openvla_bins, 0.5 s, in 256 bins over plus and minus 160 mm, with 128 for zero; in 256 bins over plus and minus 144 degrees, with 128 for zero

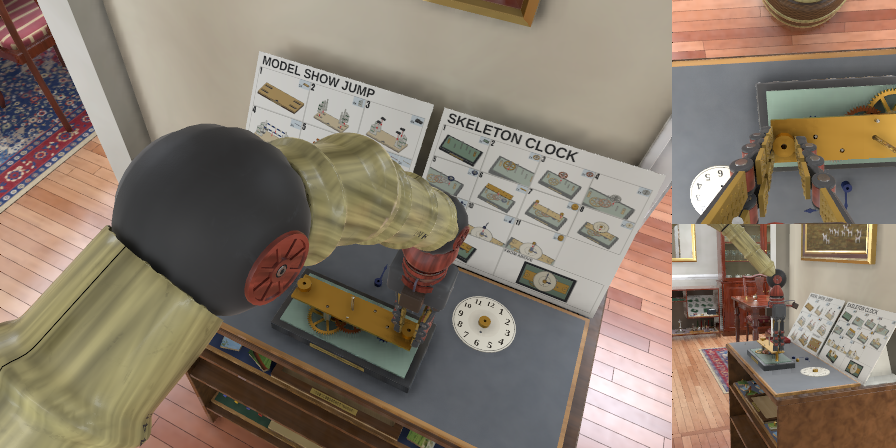R 126 174 877, -1 64 77, -89 -36 29, 23. Base. Camera 895, 1 -64 -77

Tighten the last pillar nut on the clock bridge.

128 128 128 128 96 89 65 128 128 128
